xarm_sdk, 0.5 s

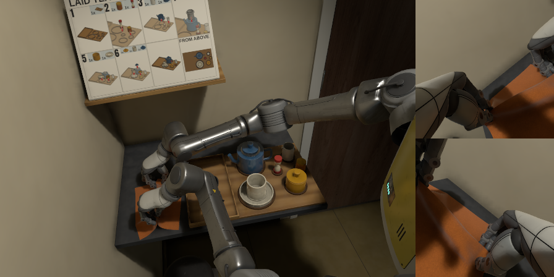R 822 -191 896, 1 0 -100, 90 44 1, 17, tips 15 32 134, 25 64 136, 7 66 135, -11 66 131. L 757 -29 941, 12 4 -99, -94 -31 -13, 0, tips 17 -43 135, 25 -54 136, 6 -53 136, -11 -51 131. Base. Camera 368 418 1744, 26 -70 -67, -96 -25 -11
right.set_servo_cartesian([822.3, -191.2, 896.5, 179.4, 0.1, 116.1])
right.set_gripper_position(138)
right.move_thumb(15.4, 31.8, 134.3)
right.move_index(24.8, 64.0, 135.8)
right.move_middle(6.5, 65.6, 135.2)
right.move_ring(-11.1, 66.5, 131.1)
left.set_servo_cartesian([757.2, -29.0, 941.4, -172.5, -0.2, -71.9])
left.set_gripper_position(0)
left.move_thumb(17.3, -43.1, 134.7)
left.move_index(25.4, -54.2, 135.7)
left.move_middle(6.2, -52.7, 136.1)
left.move_ring(-11.2, -51.3, 131.5)
base.move(0.0, 0.0, 0.0)

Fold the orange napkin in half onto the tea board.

right.set_servo_cartesian([819.7, -192.9, 897.3, 179.4, 0.1, 116.1])
right.set_gripper_position(0)
right.move_thumb(17.2, 41.3, 134.4)
right.move_index(25.0, 51.6, 135.2)
right.move_middle(6.5, 55.9, 135.3)
right.move_ring(-11.1, 56.6, 131.2)
left.move_thumb(24.0, -87.6, 108.2)
left.move_index(18.0, -28.3, 121.8)
left.move_middle(4.9, -38.0, 127.2)
left.move_ring(-11.2, -51.5, 131.5)
